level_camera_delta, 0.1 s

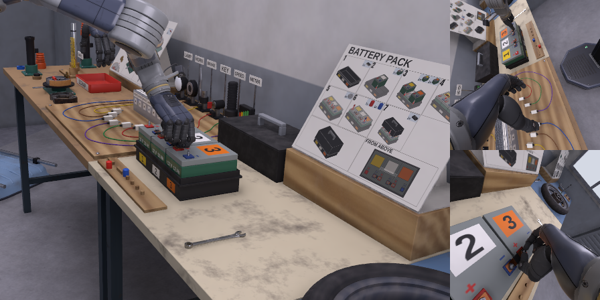R -92 429 1247, 0 100 0, 76 0 -65, 0, tips 17 35 106, 19 55 108, 6 45 62, -10 43 56, -22 42 51. L -394 283 1646, -19 97 18, -69 -26 67, 85, tips 15 3 124, 21 -97 125, 4 -97 125, -12 -98 122, -27 -94 107. Base. Camera 534, 2 32 95, 100 -6 0

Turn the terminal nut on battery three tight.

R499502502500499500503t500497501i500503500m500500500r500499500l501499501 L500500500500500500501t500500499i500500500m500500500r500500500l499497499 B500500500
